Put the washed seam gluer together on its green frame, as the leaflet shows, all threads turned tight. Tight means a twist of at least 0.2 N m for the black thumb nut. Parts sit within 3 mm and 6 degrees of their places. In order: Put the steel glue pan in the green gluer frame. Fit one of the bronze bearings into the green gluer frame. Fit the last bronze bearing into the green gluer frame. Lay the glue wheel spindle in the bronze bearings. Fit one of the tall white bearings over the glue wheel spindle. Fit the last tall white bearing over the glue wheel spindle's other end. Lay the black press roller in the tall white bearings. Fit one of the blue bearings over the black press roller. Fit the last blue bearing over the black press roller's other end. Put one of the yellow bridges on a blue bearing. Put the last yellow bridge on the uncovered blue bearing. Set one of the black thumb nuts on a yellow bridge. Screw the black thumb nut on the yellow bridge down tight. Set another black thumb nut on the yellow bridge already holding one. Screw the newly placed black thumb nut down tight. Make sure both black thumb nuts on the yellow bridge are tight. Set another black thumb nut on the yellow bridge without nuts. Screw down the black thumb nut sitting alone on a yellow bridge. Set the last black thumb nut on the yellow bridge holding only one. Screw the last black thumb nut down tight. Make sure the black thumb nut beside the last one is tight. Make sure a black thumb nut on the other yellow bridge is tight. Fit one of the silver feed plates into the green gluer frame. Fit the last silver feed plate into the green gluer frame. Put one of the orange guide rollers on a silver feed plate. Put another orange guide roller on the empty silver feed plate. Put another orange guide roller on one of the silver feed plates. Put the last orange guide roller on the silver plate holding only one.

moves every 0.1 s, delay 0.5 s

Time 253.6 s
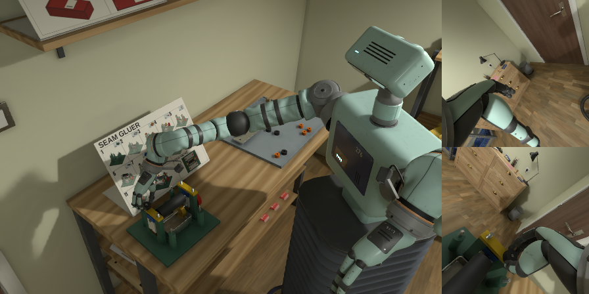C538 R440709447500600501422501437017t512525604i521555605m505555604e515672508 L555629332500600500584500555081t513510603i518411604m503410605e636619318

R502499501500540499500t501508498i499496499m500497499
R502498501501519500500t500501500i500499500m500499500
R502498501501495500500t500499500i500501500m500501500
R502499502500471499500t501499500i500502500m500501500
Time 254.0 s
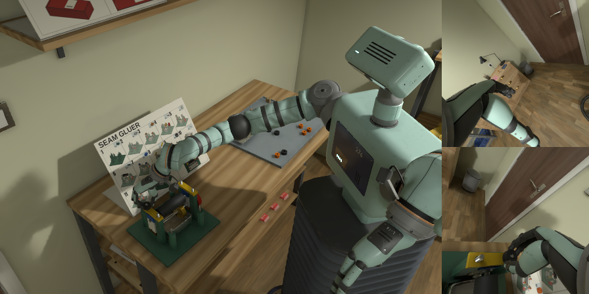C538 R440709447500600500400500507018t512524604i520554605m505555605e515672497 L555629332500600500584500555081t513510603i518411604m503410605e636619318

R502499502500456499500t501499500i500502500m500502500
R501499502500451500500t500498500i500503500m500502500
R501499501500451500500t500496500i500504500m500504500
R501498501499451499500i500503500m500502500
